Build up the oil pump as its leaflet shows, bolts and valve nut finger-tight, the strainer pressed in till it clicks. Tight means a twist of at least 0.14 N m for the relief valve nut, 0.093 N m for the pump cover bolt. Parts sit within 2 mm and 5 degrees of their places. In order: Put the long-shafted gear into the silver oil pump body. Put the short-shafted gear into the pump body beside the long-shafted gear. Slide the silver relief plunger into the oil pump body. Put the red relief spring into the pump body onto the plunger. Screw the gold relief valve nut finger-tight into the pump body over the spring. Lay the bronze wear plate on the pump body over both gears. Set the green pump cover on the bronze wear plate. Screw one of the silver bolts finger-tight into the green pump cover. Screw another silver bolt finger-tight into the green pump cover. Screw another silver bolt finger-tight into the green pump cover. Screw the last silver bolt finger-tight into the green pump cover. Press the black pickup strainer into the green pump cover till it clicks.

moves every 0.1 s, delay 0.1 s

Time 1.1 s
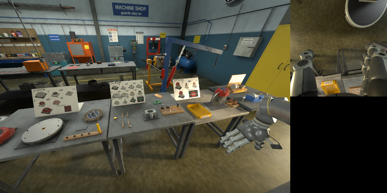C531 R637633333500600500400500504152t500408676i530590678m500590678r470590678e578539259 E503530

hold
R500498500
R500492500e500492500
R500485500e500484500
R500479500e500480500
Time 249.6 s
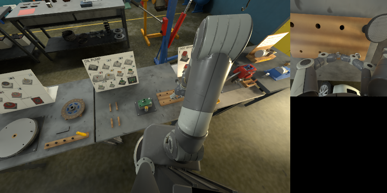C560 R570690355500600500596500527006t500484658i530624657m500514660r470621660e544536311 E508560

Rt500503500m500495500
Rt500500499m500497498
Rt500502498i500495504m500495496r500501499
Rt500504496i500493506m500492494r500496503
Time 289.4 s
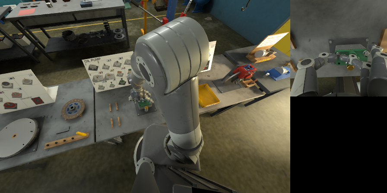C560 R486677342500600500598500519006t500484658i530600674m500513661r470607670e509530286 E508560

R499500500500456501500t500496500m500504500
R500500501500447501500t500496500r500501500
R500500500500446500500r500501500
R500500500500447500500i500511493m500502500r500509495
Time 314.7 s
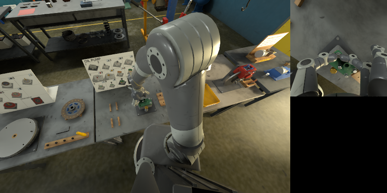C560 R485678342500600500551500586007t500484659i530601674m500513661r470603673e513530290 E508560

Ri500496502r500497501
Rt500512492i500498501m500480487r500499501
Rt500504498i500500499m500493497r500501500
Rt500499500i500502499m500501500r500502499
Rt500498500m500502500
Rt500496500m500504500
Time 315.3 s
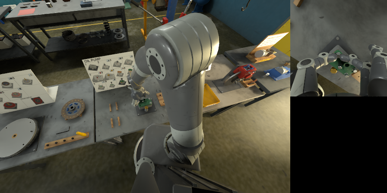C560 R485678342500600500551500586008t500483659i530600674m500514661r470602673e513530290 E508560

Rt500495500m500505500
Ri500502499r500502499
Rt500499499i500513492m500502499r500512493
Ri500516490m500500499r500515490
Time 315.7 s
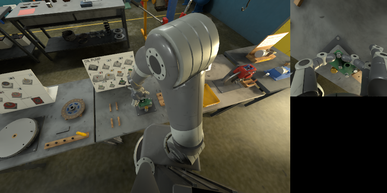C560 R485678342500600500550500586017t500479659i530603673m500519661r470606671e513530290 E508560

Ri500516489r500513491
Rt500501500i500513490
Rt500501500i500510492m500499500r500506495
Rr500505496
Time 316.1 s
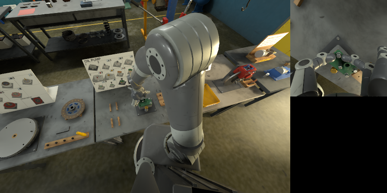C560 R485678342500600500550500586015t500480658i530621660m500518660r470618663e513530290 E508560

R501498500500499501500r500505496
R504490501500495500500i500501499r500505496
R509481501500490500500r500505496
R520480503500483500500
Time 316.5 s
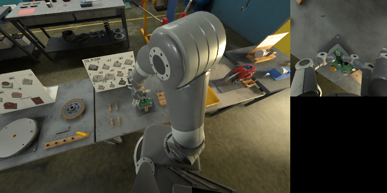C560 R487674342500600500543500590014t500480658i530624658m500517660r470622659e517528287 E508560

R532485505500477500500i500502498
R542490507499472500500r500502498
R548493508499469500500
R551496508500468500500
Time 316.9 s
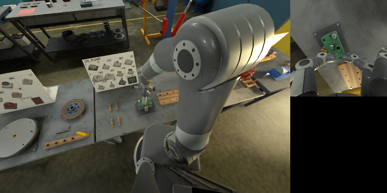C560 R505668345499600500503500600014t500480658i530623659m500517660r470622659e528525284 E508560

R551499509500467499500r500503497
R549501509500468499500
R548502508500469499500
R549503508500468499500
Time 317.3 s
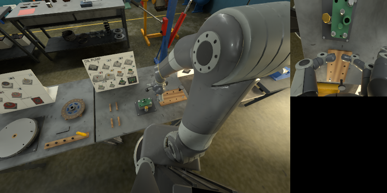C560 R527668349499600500455500589014t500480658i530623659m500517660r470622659e535524285 E508560

R549504508500468499500
R549506508500468499500
R549506508500468499500
R550507508500467500500
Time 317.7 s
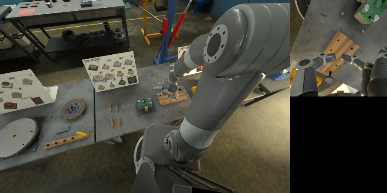C560 R549671352500600500417500556014t500480658i530623659m500517660r470622659e542525290 E508560

R550509509500467500500
R550511509501468499500
R548512508501468499500
R543513507501470499500
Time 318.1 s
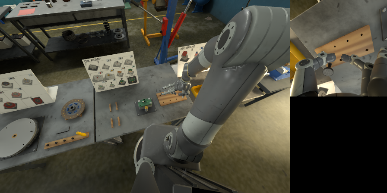C560 R571676356499600500400499509014t500480658i530623659m500517660r470622659e553529297 E508560

R537515506500474499500
R527516504500479499500
R517515503501485500500e512509512
R508510501501491500500e505505508
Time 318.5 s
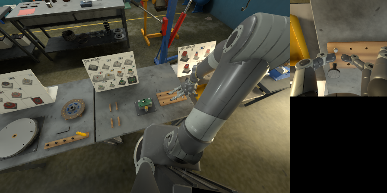C560 R583683358499600500403499476014t500480658i530623659m500517660r470622659e562534303 E508560

Re501501502
hold
hold
R500506501
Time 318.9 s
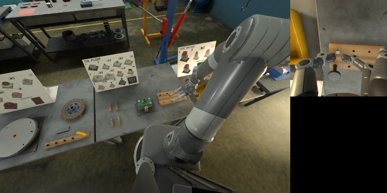C560 R584683358500600500404500473014t500480658i530623659m500517660r470622659e563535304 E508560

R500511501
R500511501
R500509501
R500508500
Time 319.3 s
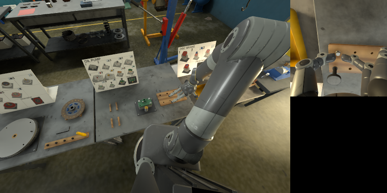C560 R584688359500600500404500473014t500480658i530623659m500517660r470622659e564537308 E508560

R500506500
R500504500
hold
hold
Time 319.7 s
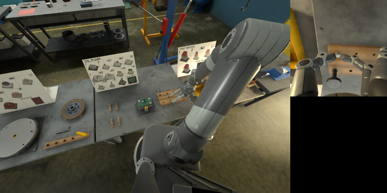C560 R584690359500600500404500473014t500480658i530623659m500517660r470622659e565538309 E508560

hold
Rt500505500i500502498m500495500r500503498
hold
Rt500505500m500495500
Rt500504500m500495500
Rt500499500m500499500
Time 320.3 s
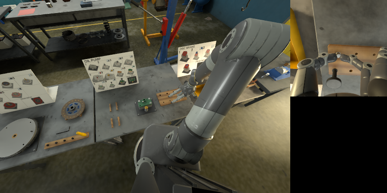C560 R584690359500600500404500473006t500484658i530622659m500513661r470624657e565538309 E508560

Rt500500498i500501499m500496497r500499501
Rt500502497i500498501m500494496r500494505
Rt500504497i500494505m500492495r500493506
Ri500492506m500493496r500492506
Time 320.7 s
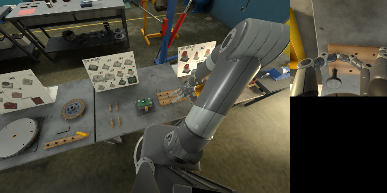C560 R584690359500600500404500473006t500483658i530619662m500512660r470622659e565538309 E508560

Rt500506497i500493505r500492506
Ri500495503r500492506
Ri500499501r500492505
Ri500501499r500492505
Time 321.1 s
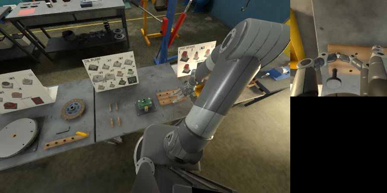C560 R584690359500600500404500473006t500483658i530606672m500512660r470612666e565538309 E508560

R500497499r500492505
R500491499r500492505
R499487500r500492505
R499485500r500492504
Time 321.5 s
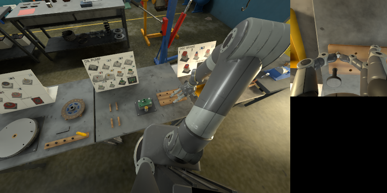C560 R584687359500600500404500473006t500483658i530603673m500512660r470603672e564536306 E508560

R494481499
R486475496500499500500
R476473493m500492496r500497501
R465474490499499500500
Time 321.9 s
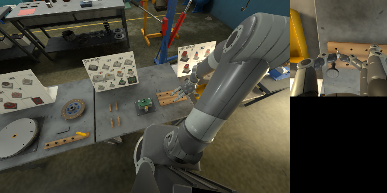C560 R578676357500600501404500472006t500484658i530602674m500512660r470596676e558530298 E508560

R458478489499498500500
R454482487
R452485486500499500500
R452488487
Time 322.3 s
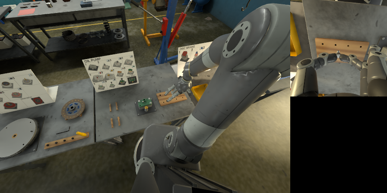C560 R561669352500600501405501470006t500484658i530602674m500512660r470594676e548524286 E508560

R452491487499498501500
R452493487
R451494487499498501500
R451495486
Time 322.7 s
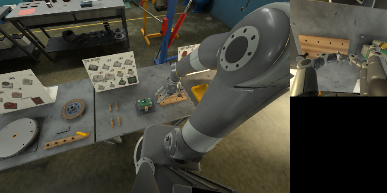C560 R539665346500600500405501468006t500484658i530602674m500512660r470594676e542522279 E508560

R451496486500499500500
R451497486500498501500
R451499486
R451501487499499501500
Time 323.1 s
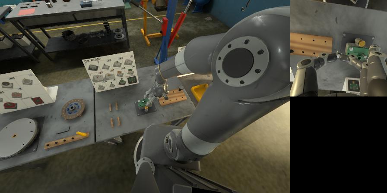C560 R517663340501600500406501466006t500484658i530602674m500512660r470594676e538522276 E508560

R452503487
R454505487500498501500
R460506489
R468508491500499501500
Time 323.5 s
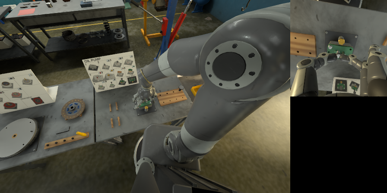C560 R496665334501600500407501464006t500484658i530602674m500512660r470594676e533523280 E508560

R479510494
R489511497
R495509499500499501500
hold
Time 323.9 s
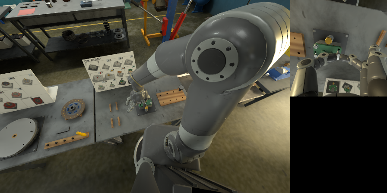C560 R488669332500600500407500463006t500484658i530602674m500512660r470594676e530524285 E508560

hold
hold
hold
hold
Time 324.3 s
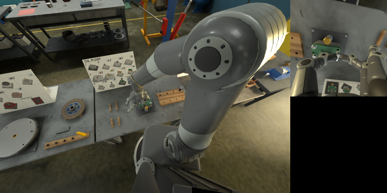C560 R488670332500600500407500463006t500484658i530602674m500512660r470594676e530524285 E508560

hold
R501500501
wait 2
R500499500
hold
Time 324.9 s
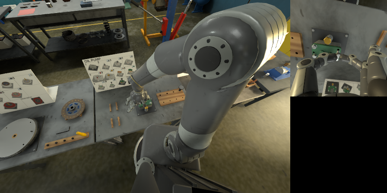C560 R488670332500600500407500463006t500484658i530602674m500512660r470594676e530524285 E508560

R500500500
R500503500
R500506499
R500507499
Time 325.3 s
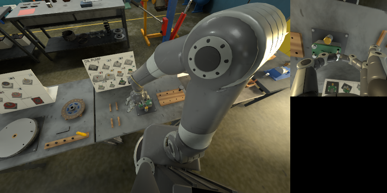C560 R488670332500600500407500463006t500484658i530602674m500512660r470594676e530525286 E508560

R500506500
R500504500
R500504500
R500505499
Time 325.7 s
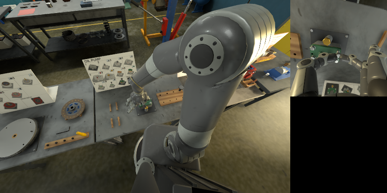C560 R488673332500600500407500463006t500484658i530602674m500512660r470594676e529526288 E508560

R500505500
R500507500
R501508500
hold
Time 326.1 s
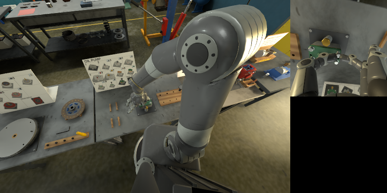C560 R488676332500600500407500463006t500484658i530602674m500512660r470594676e528527291 E508560

R500501500
hold
hold
R500500500500508500500m500491495
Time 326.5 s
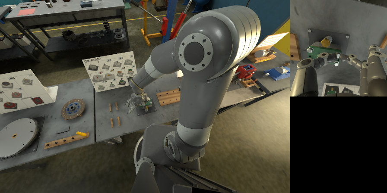C560 R488677332500600500407500463006t500484658i530602674m500512660r470594676e528527291 E508560

R500500501500517500500t500506496
R500500501500531500500
R500500501500544500500
R500500501500549500500
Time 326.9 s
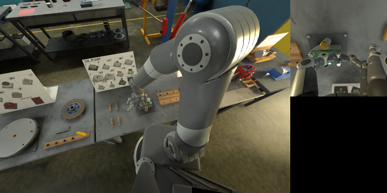C560 R488677332500600500400500499006t500484658i530602674m500512660r470594676e526527290 E508560

R500500501500551500500
R500500500500551500500
R500500500500550500500
R500499500500550500500
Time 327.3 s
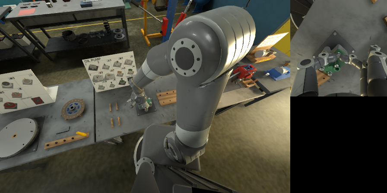C560 R488677332500600500428500570006t500484658i530602674m500512660r470594676e523526288 E508560

R500499500500550500500
R500500500500550500500
R500499500500547500500
R500499500500529500500
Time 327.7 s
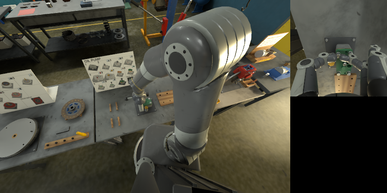C560 R488677332500600500498500600006t500484658i530602674m500512660r470594676e520526286 E508560

hold
hold
hold
Rt500503498i500503498m500495497
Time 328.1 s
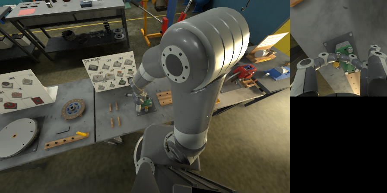C560 R488677332500600500515500599006t500484658i530602674m500512660r470594676e520526285 E508560

Rt500499500i500501500m500499500
Rt500498500m500502500
R500500500500495500500t500497500m500503500
R500500499500476500500t500496500i500502499m500506500r500502499
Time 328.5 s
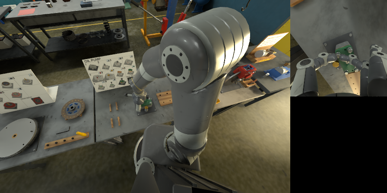C560 R488677332500600500511500599008t500482658i530603674m500513660r470594676e520526285 E508560

R500500499500457500500t500498500i500512492m500504500r500515492
R500500500500448500500i500512492r500520489
R500500500500446500500i500516488e504501504
R500500500500446500500r500515490
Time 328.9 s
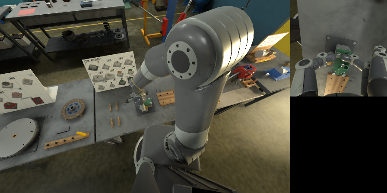C560 R488677332500600500440500580014t500480658i530614666m500517660r470612667e522526287 E508560

R500500500500447500500i500509492r500512491
R501500500500447500500i500505495
R501500500500451500500i500504496r500505495
R500500499500470500500
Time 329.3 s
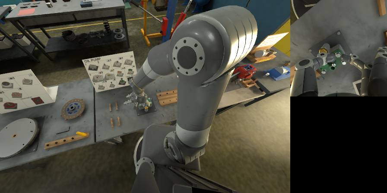C560 R488677332500600500401500512014t500480658i530619662m500517660r470623658e526527289 E508560

R500500500500490500500i500505496r500502498
R500500500r500505496
Ri500505496r500505496
R500500500500497500500t500504500i500502498m500495500r500503497
